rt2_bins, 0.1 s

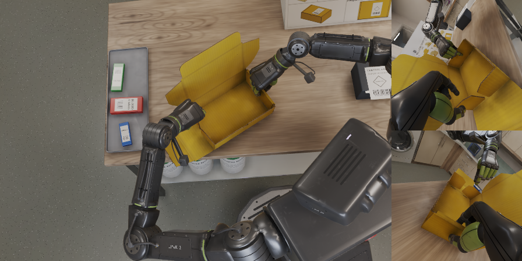R 461 -83 908, 1 15 -99, 0 99 15, 2, tips 16 32 124, 17 51 124, 7 45 59, -11 43 56, -22 42 51. L 475 160 964, 36 -10 -93, -6 99 -13, 13, tips 15 -27 124, 15 -67 125, 6 -43 74, -10 -40 66, -21 -39 60. Base. Camera 9 262 2179, 33 -7 -94, -47 -88 -10

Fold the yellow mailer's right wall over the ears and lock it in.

0 128 128 128 128 128 128 254 128 128 128 128 128 128 128 128 128 128 128 128 128 128 128 128 127 121 128 128 128 239 128 127 128 128 128 128 128 128 127 128 128 127 128 128 127 128 128 128
